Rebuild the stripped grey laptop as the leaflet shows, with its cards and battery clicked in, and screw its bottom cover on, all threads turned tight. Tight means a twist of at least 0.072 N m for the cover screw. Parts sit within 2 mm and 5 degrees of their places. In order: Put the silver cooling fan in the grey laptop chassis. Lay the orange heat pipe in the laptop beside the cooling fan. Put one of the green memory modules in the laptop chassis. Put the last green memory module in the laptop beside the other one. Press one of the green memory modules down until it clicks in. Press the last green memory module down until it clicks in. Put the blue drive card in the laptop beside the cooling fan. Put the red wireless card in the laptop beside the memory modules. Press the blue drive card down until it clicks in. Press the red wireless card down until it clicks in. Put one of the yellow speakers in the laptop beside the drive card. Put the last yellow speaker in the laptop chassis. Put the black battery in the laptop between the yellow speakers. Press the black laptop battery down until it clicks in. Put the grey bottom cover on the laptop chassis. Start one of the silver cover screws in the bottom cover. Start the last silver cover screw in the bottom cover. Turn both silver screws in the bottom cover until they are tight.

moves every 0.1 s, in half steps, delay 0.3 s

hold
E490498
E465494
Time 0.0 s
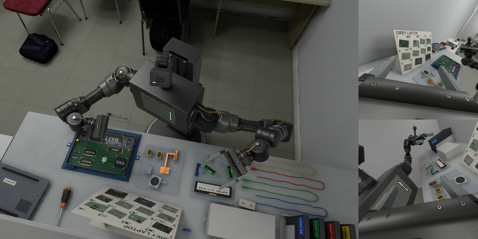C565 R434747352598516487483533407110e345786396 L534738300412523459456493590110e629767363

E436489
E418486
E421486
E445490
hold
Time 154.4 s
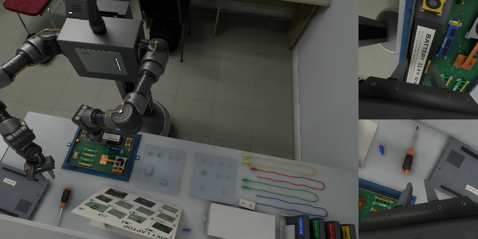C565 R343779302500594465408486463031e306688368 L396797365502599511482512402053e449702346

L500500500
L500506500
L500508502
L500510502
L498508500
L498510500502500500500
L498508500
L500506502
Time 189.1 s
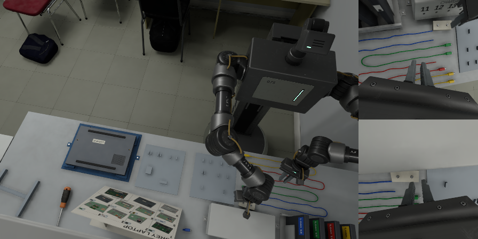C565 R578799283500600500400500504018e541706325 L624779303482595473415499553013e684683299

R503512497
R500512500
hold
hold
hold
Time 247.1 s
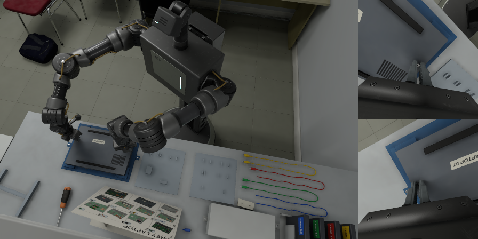C565 R357800361500600500593500463008e369710417 L431800347500600500598500520008e473691325

L500500500
hold
hold
hold
L500500500500500500510
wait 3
L500500500500496500500
L500500500501464502500
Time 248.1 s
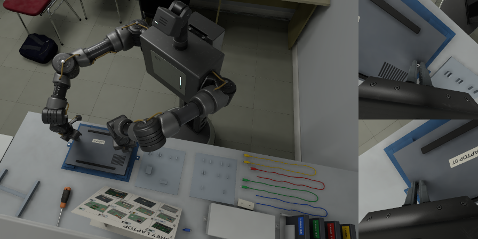C565 R357800361500600500591500459008e369710417 L431800347500600500599500517008e473690325

L500500500501422502500
L502500499500392500500
L500500500500384500500
L500500500500382500500
L500500500500386500500
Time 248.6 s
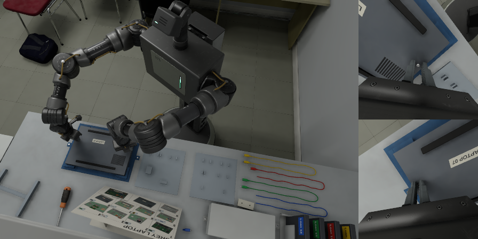C565 R357800361500600500591500459008e369710417 L431800347500600500592500540018e474692324

L500500500500418500500
L500500500500462500500
L500500500
L500500500500500500482
hold
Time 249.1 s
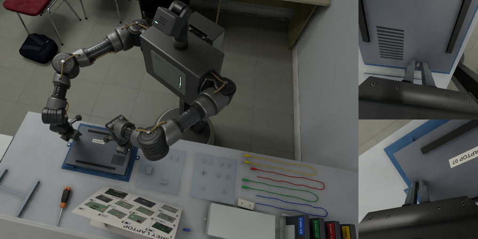C565 R357800361500600500591500459008e369710417 L431800347500600500523500597018e476699320

hold
hold
hold
hold
hold
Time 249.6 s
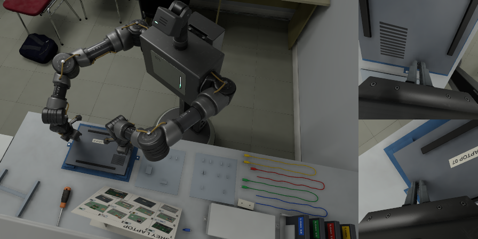C565 R357800361500600500591500459008e369710417 L431800347500600500519500598008e476699319

hold
L500500500500516500500
L500500500500534500500e497488505
L498500501500544500500
R500500500500500500500 L500500500500488500500
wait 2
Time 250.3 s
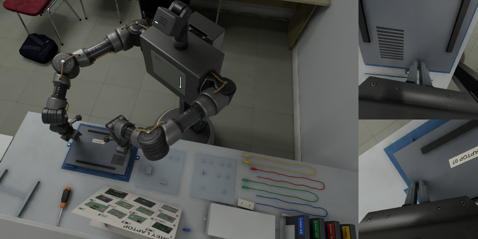C565 R357800361500600500591500459008e369710417 L431800347500600500533500594007e476698320

hold
hold
L500500500500522500500
L500500500500544500500
L500500500500558500500
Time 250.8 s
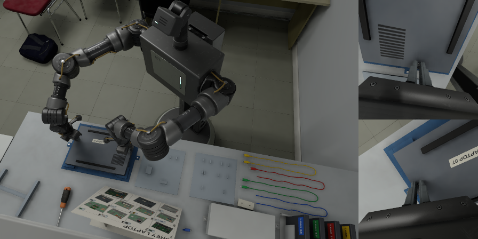C565 R357800361500600500591500459008e369710417 L431800347500600500525500597007e476698320

L500500500500558500500
L500500500500558500500
L500500500500556500500
L500500500500538500500
hold
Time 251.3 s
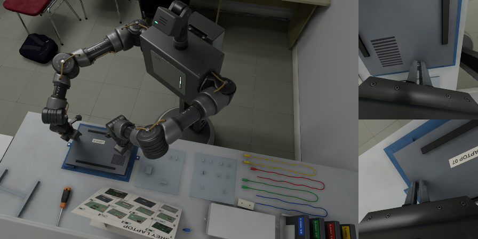C565 R357800361500600500591500459008e369710417 L431800347500600500559500581007e475696321

hold
hold
R500500500500500500514 L500500500500500500515
hold
hold
hold
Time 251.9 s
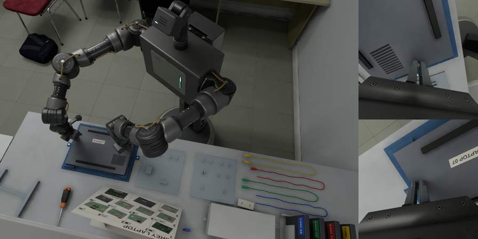C565 R357800361500600500591500459008e369710417 L431800347500600500575500567007e475695322

hold
hold
R500492500 L501490502
R500478500 L503474500
R501464502497494503518e495468512 L504458502500492506518
R505454506494486508500 L510448502498482513500
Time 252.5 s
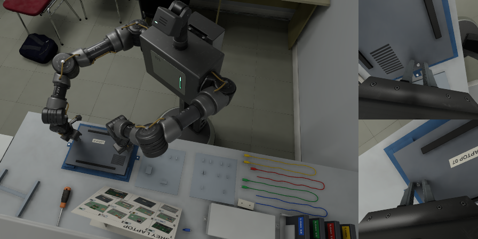C565 R357800361500600500591500459022e369710417 L431800347500600500575500567022e475695322

R509450511492480512500 L515444505499472520500
R511450512489474515500 L518442505499466523500
R511452512488472516500 L518442505499464523500
R509452513488470516500 L517442507499466523500
R509452513488470516500 L517446507499468523500
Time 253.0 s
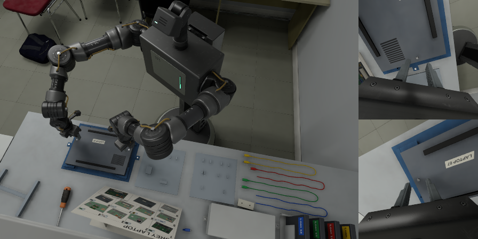C565 R358791362494600495595504469040e366703421 L433789348490600499565507576040e480688318

R511452512488470516500 L518452505499470520500
R509454511489472515500 L514460504500474516500
R508460509491476514500e492470534 L510470502501480513500e513472502
R507470508492480512500 L504480502501488507500
R505476506494486508500
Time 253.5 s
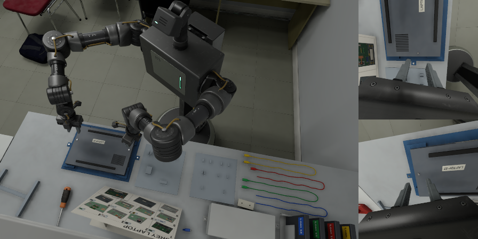C565 R360779365483597482598516493040e361694433 L437776349473596492538518591040e489679314

R505486503497490505500
R501492502
R500498500
hold
hold
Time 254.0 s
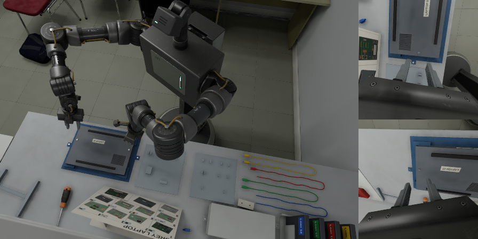C565 R362772367478594474597524505040e360689440 L438772349470595490531519593040e491675314

hold
hold
hold
hold
hold
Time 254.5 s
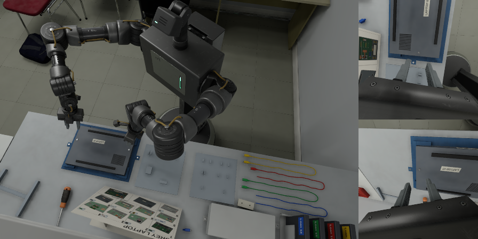C565 R362772367478594474597524505040e360689440 L438772349470595491531519593040e491675314

hold
hold
hold
hold
hold
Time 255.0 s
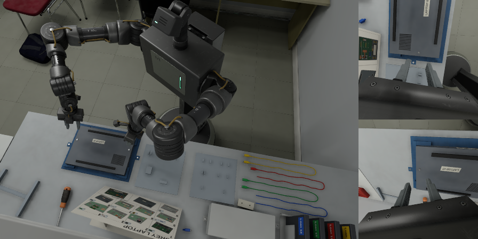C565 R362772366478594474597524505040e360689440 L438772349470595491531519593040e491675314

done
